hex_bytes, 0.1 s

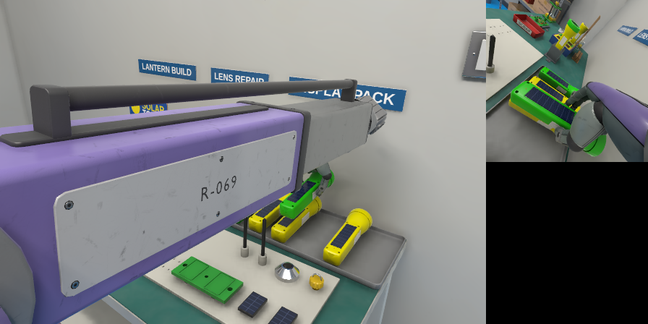R 173 377 775, 3 100 2, -76 1 65, 35, tips 15 22 121, 24 72 123, 7 72 122, -8 29 65, -17 31 56. Base. Camera 490, 1 37 93, 100 -2 0

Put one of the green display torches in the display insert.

8039237B180E75B846C7B800800800800800800800800800800800800800800800800800800
